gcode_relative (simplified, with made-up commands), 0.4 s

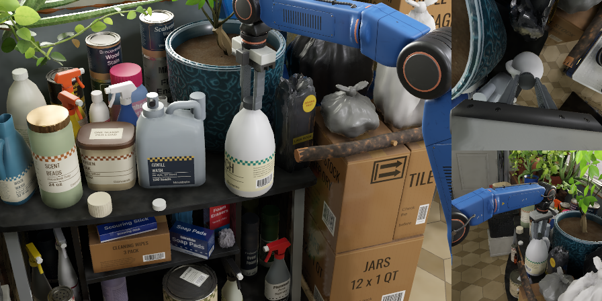R 921 285 280, 0 1 -100, -95 -31 0, 43. Camera -459 764 1112, 79 -23 -56, -28 -96 0

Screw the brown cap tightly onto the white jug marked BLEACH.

G91 G1 X-0.1 Y0.3 Z4.6 A0.0 B0.0 C0.5 S70.6
